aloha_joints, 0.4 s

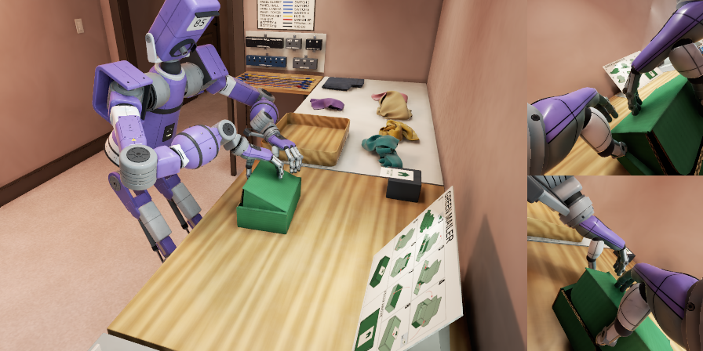R joints 92 40 -81 126 36 -60 49, 456 12 110, 13 12 -98, 74 65 18, 86, tips 16 -5 124, 20 96 125, 4 95 125, -12 95 122. L joints 61 57 -58 130 8 -48 70, 494 97 104, 37 -31 -88, -87 22 -44, 49, tips 14 -16 125, 21 -79 125, 4 -79 125, -13 -80 121. Torso joints 412. Base. Camera 1036 -959 701, -46 76 -46, 86 51 -1
[1.066, 0.994, -1.008, 2.272, 0.138, -0.840, 1.214, 0.51, 0.014, -0.016, 0.125, 0.021, -0.079, 0.125, 0.004, -0.079, 0.125, -0.013, -0.080, 0.121, 1.612, 0.704, -1.413, 2.192, 0.636, -1.055, 0.860, 0.89, 0.016, -0.005, 0.124, 0.020, 0.096, 0.125, 0.004, 0.095, 0.125, -0.012, 0.095, 0.122, 0.412, 0.000, 0.000, 0.000]

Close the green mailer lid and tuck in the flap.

[1.069, 1.011, -0.999, 2.288, 0.147, -0.843, 1.215, 0.61, 0.012, -0.006, 0.125, 0.021, -0.079, 0.125, 0.004, -0.080, 0.126, -0.013, -0.080, 0.121, 1.690, 0.638, -1.464, 2.147, 0.827, -1.198, 0.833, 0.90, 0.014, -0.002, 0.125, 0.022, 0.100, 0.126, 0.004, 0.099, 0.126, -0.012, 0.098, 0.122, 0.411, 0.000, 0.000, 0.000]
